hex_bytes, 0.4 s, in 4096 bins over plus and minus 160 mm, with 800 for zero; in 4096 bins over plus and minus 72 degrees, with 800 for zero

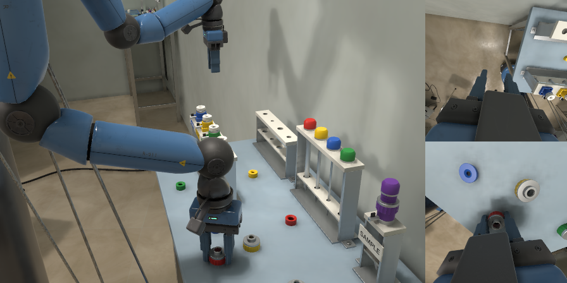R -14 570 663, 0 100 0, 98 0 -22, 36. L -11 358 1335, 0 100 -1, 17 -1 -98, 40. Base. Camera 584, -2 43 90, 100 4 0

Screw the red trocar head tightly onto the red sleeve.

8347F75B97FD801623FD980080080080080080092C800800800
